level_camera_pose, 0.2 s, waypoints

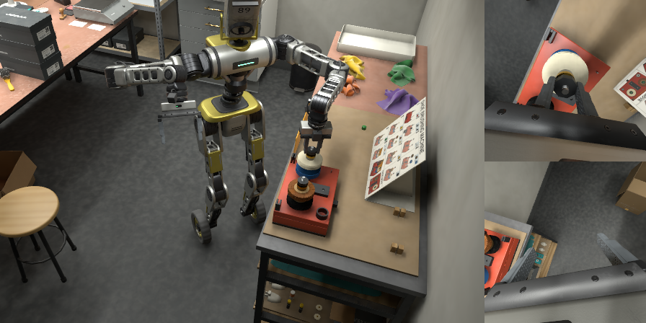R -170 881 1073, 11 82 -56, -98 0 -20, 110. L 297 1026 1202, 0 100 0, 100 0 1, 36. Base. Camera 1232, 2 67 74, 100 -3 0
R458720518511582444402500480110 L574756551500600500600500501036 B500500500

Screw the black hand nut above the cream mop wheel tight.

L574756551501600500598500482026
